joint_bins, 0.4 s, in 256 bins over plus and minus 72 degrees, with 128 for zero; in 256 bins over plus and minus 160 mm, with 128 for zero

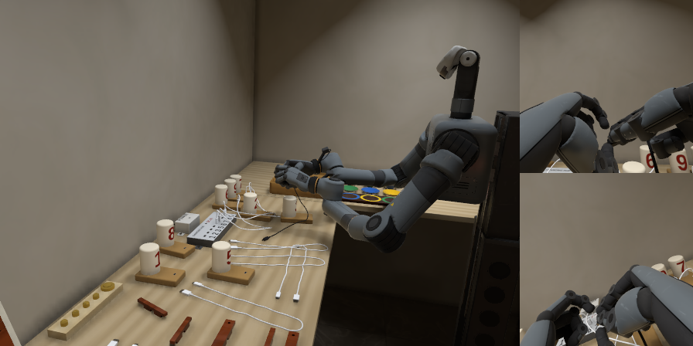R joints 22 34 -39 107 -2 -29 112, 639 -14 196, 36 85 -38, 93 -33 15, 0, tips 18 41 123, 24 51 125, 6 58 125, -14 43 57. L joints 29 30 -56 96 -54 -56 129, 646 8 185, 81 -37 -46, -59 -42 -69, 11, tips 18 -29 108, 26 -68 109, 6 -44 74, -13 -41 66. Torso joints 695. Base. Camera 224 1406 607, 33 -91 -26, -94 -34 3

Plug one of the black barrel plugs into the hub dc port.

128 128 128 128 128 128 128 0 127 125 130 128 130 129 128 129 129 128 128 128 124 132 129 135 128 127 126 23 128 128 128 128 131 128 128 128 129 128 128 128 128 128 128 128
